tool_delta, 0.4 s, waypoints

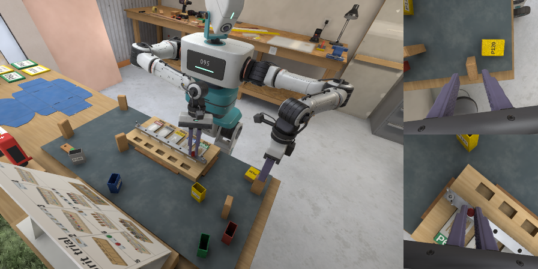R 13 585 563, -1 97 -26, -100 0 3, 15. L 267 529 426, -1 100 -1, 51 2 86, 46. Base. Camera 1512, 5 65 76, 100 -8 0

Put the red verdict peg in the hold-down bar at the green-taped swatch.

R500500500500500500515 B500500500
